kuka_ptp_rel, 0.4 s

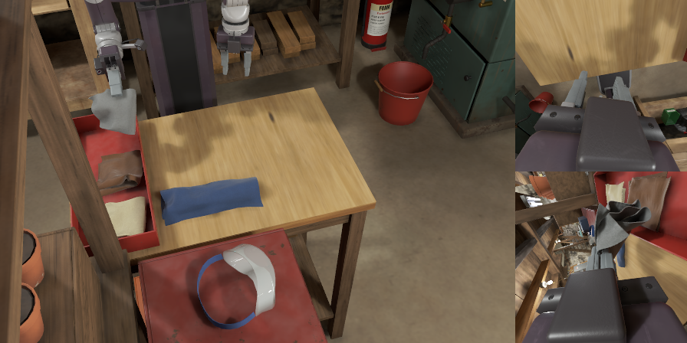R joints 6 28 68 99 -5 -86 88, 467 -212 986, 95 0 -32, -32 0 -95, 6. L joints -9 35 17 106 9 19 -19, 441 116 978, 5 -5 -100, -33 -94 4, 50. Torso joints 816. Base. Camera 1634 -93 1874, -66 14 -74, 24 97 -3

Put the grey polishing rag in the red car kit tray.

R: PTP_REL {A1 -0.83, A2 -0.27, A3 0.12, A4 0.31, A5 0.85, A6 -0.23, A7 0.03}
R: GRIP(3.4)
L: PTP_REL {A1 0.50, A2 -0.27, A3 0.21, A4 0.28, A5 0.71, A6 -0.24, A7 -1.17}
SET_base({forward 12.5, left -46.6, turn_left 0.00})
